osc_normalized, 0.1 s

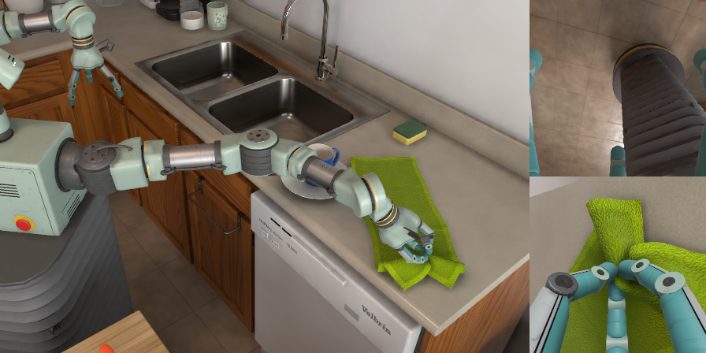R 12 -969 57, 13 -65 -75, -14 74 -66, 3, tips 0 -9 147, 10 3 148, -8 3 147. L 489 -14 129, 0 0 -100, 0 -100 0, 142, tips 0 82 147, 71 -41 147, -71 -41 147. Camera -858 -703 936, 78 9 -62, 12 -99 1

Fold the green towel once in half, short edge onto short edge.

[0.112, 0.018, 0.012, -0.001, 0.001, 0.007, 0.49, 0.000, 0.000, 0.000, 0.000, 0.000, 0.000, 0.000, 0.000, 0.000, 0.000, 0.000, 0.000, 0.000, 0.000, 0.000, -1.00, 0.000, 0.000, 0.000, 0.000, 0.000, 0.000, 0.000, 0.000, 0.000]
